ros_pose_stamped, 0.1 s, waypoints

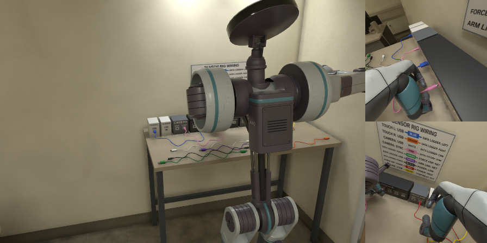R 725 -449 217, 2 27 -96, 100 -8 0, 11, tips 24 36 133, 26 80 135, 9 54 92. L 842 -144 38, 25 -20 -95, -4 -98 19, 7, tips 25 -39 133, 26 -78 136, 9 -54 92. Base. Camera -950 515 817, 91 -21 -36, -23 -97 -2
right_pose: {position: {x: 0.7250, y: -0.4492, z: 0.2170}, orientation: {x: -0.729, y: -0.672, z: -0.099, w: 0.091}}
right_gripper: {position: 0.0111}
right_thumb: {thumb_x: 0.0245, thumb_y: 0.0358, thumb_z: 0.1329}
right_index: {index_x: 0.0259, index_y: 0.0802, index_z: 0.1352}
right_middle: {middle_x: 0.0088, middle_y: 0.0544, middle_z: 0.0924}
left_pose: {position: {x: 0.8418, y: -0.1444, z: 0.0376}, orientation: {x: 0.987, y: -0.006, z: 0.129, w: 0.098}}
left_gripper: {position: 0.0068}
left_thumb: {thumb_x: 0.0246, thumb_y: -0.0390, thumb_z: 0.1329}
left_index: {index_x: 0.0261, index_y: -0.0782, index_z: 0.1356}
left_middle: {middle_x: 0.0087, middle_y: -0.0542, middle_z: 0.0923}
base: {forward: 0.0000, left: 0.0000, turn_left: 0.000}

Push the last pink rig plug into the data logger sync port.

right_pose: {position: {x: 0.7254, y: -0.4495, z: 0.2170}, orientation: {x: -0.729, y: -0.671, z: -0.100, w: 0.095}}
right_gripper: {position: 0.0112}
right_thumb: {thumb_x: 0.0244, thumb_y: 0.0349, thumb_z: 0.1329}
right_index: {index_x: 0.0259, index_y: 0.0807, index_z: 0.1348}
right_middle: {middle_x: 0.0088, middle_y: 0.0542, middle_z: 0.0918}
left_pose: {position: {x: 0.8409, y: -0.1454, z: 0.0369}, orientation: {x: 0.987, y: -0.004, z: 0.127, w: 0.099}}
left_gripper: {position: 0.0069}
left_thumb: {thumb_x: 0.0246, thumb_y: -0.0391, thumb_z: 0.1329}
left_index: {index_x: 0.0261, index_y: -0.0772, index_z: 0.1355}
left_middle: {middle_x: 0.0087, middle_y: -0.0550, middle_z: 0.0917}
base: {forward: 0.0000, left: -0.0004, turn_left: 0.000}
